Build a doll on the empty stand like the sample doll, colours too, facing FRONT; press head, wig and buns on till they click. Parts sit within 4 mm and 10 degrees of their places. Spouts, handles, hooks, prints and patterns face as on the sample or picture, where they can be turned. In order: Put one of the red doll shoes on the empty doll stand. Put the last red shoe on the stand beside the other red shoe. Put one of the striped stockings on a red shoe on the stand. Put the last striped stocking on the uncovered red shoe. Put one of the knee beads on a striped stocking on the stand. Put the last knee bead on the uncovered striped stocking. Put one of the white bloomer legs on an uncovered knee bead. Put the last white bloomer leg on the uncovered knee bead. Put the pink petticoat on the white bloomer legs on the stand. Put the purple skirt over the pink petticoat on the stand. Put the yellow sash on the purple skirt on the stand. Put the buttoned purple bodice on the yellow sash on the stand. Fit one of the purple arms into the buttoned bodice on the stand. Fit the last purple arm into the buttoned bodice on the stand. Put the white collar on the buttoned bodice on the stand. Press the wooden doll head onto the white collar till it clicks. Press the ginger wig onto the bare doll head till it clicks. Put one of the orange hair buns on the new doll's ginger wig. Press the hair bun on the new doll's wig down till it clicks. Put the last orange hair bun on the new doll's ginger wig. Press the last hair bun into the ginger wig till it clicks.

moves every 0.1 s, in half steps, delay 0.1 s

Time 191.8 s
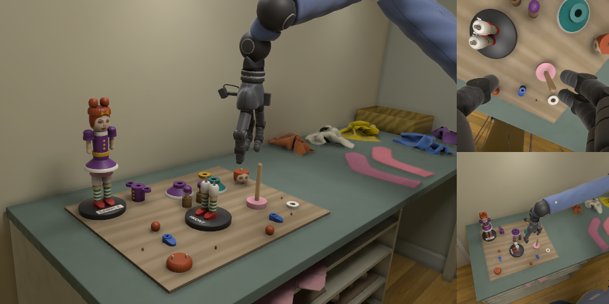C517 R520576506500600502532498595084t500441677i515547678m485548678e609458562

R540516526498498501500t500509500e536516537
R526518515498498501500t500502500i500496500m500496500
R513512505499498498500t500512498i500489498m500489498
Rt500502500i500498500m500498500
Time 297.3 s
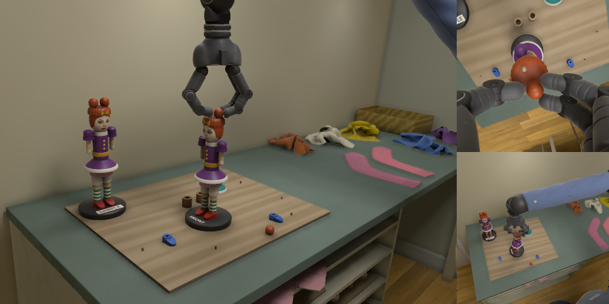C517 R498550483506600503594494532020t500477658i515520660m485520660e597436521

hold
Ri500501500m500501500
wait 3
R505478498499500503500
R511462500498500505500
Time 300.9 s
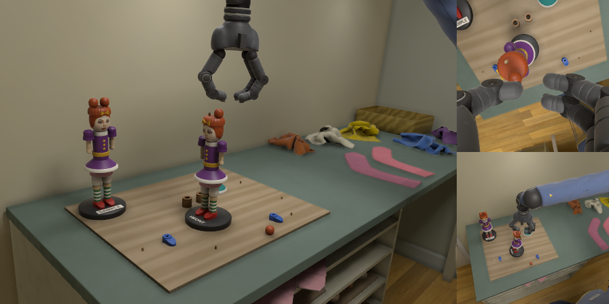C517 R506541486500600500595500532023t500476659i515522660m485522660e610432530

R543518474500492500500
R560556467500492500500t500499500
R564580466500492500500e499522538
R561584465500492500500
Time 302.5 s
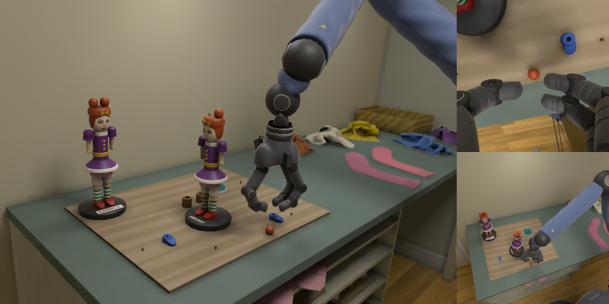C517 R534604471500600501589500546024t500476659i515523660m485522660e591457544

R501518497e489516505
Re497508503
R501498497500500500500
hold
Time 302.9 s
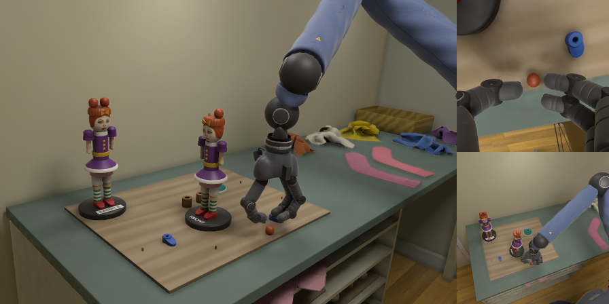C517 R534610471500600500589500546024t500476659i515523660m485522660e588460544

R499500498
R499512498
R501524497
R501530497
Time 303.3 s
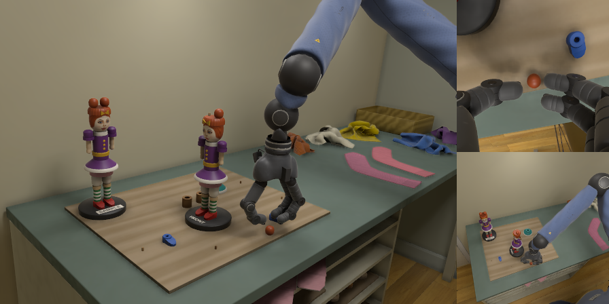C517 R534611471500600500589500546024t500476659i515523660m485522660e587461544

R501528497
R501524497
R501516497
R501508497
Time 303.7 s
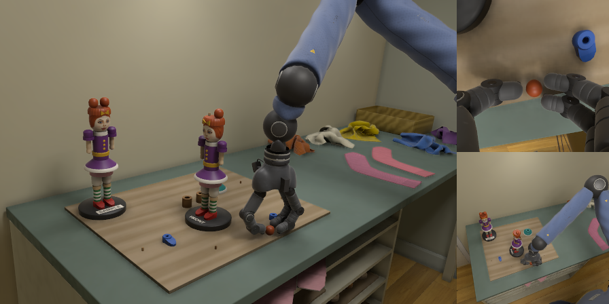C517 R534617471500600500589500546024t500476659i515523660m485522660e584465544

hold
hold
Rt500505500i500496500m500496500
Rt500506500i500495500m500495500
Ri500495500
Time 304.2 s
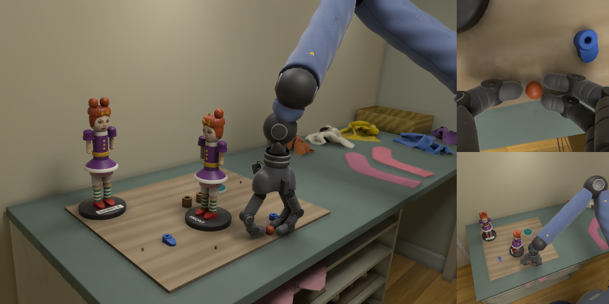C517 R534618471500600500589500546023t500476659i515522660m485522660e583466544

Rt500504500i500495500m500495500
Rt500503500i500496500
Rt500499499i500499500m500499500
Rt500501498i500499499m500499499
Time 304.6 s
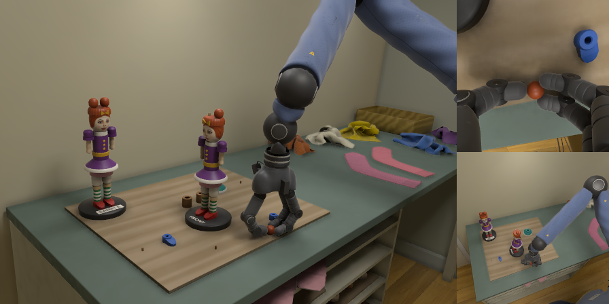C517 R534618471500600500589500546013t500482659i515517661m485517660e583466544

Rt500503497i500498498m500498498
hold
Rt500504498i500496498m500496498
Rm500496499
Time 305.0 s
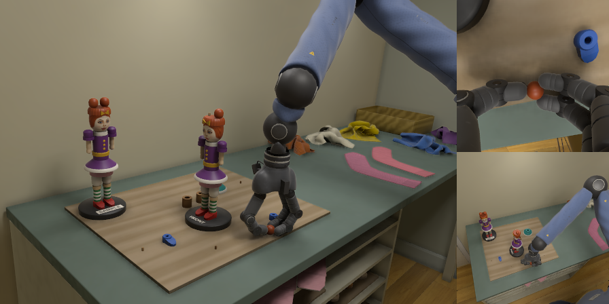C517 R534618471500600500589500546012t500482658i515516660m485516659e583466544

hold
Rt500504499i500497499
R501494497
R501480497500496500500e509486500
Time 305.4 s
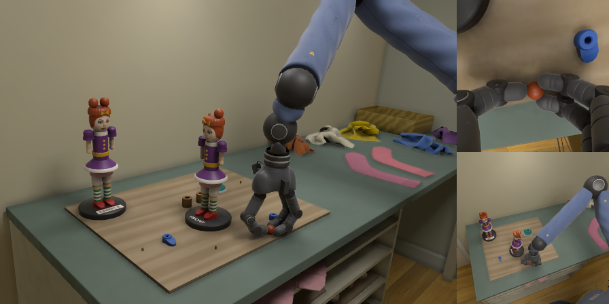C517 R534618471500600500589500546011t500482658i515515659m485516660e583466544

R499460498500492500500e519474498
R492434501500490500500e532460499
R484414503500490500500e541454499
R479398507500490500500e549446496
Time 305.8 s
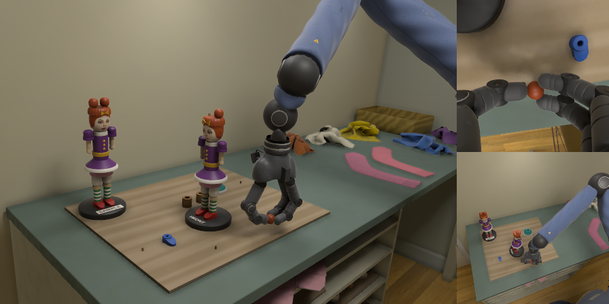C517 R533608471500600500586500551011t500482658i515515660m485516660e587461544

R475394509500488500500e549446492
R473392508500488500500e547448488
R473392508502486499500
R473392508502486499500
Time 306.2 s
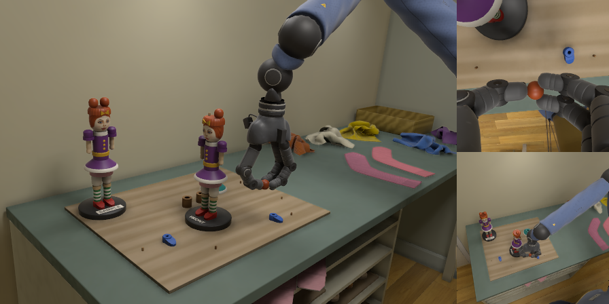C517 R527587473500600500582501558011t500482658i515515660m485516660e598449542

R474392509500488500500
R474392509500490500500e540456476
R472392510500490500500e536454467
R466394508502490499500
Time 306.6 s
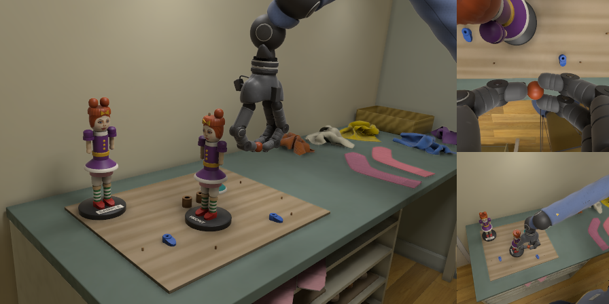C517 R521564476500600500576500565011t500482658i515515660m485516660e607439539

R463398510502488499500
R458404514500488500500m500495498
R455414517500486500500
R457434517502482499500
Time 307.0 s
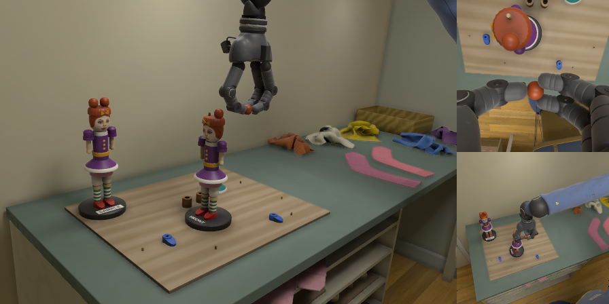C517 R513544479500600499571501571011t500482658i515515660m485515660e613431531

R460456513502478499500e493482455
R463476510503474501500
R464490512501470502500
R454502516501468502500
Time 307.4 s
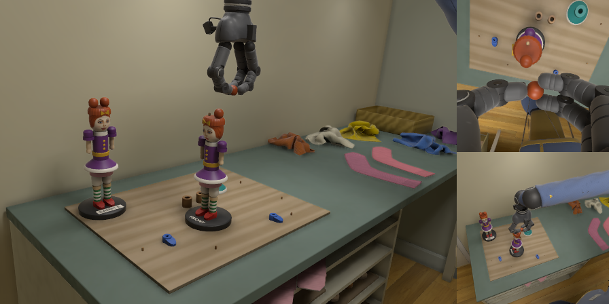C517 R505536482500600500558500582011t500482658i515515660m485515660e612427522

R444512522500470500500
R453518516500474500500
R469520509501478502500e471518498
R488512503501486502500e484514507
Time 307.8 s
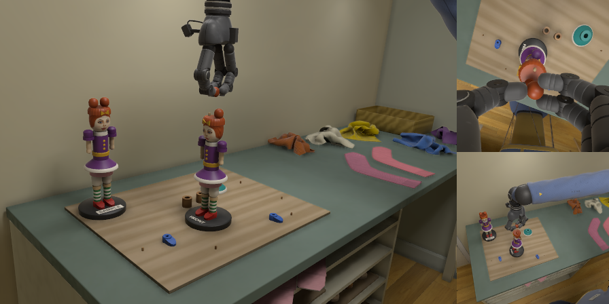C517 R495539487501600499540500592011t500482658i515515660m485515660e606429516

R499502498501494502500e492510506
R503496497e495504502
hold
R501500497
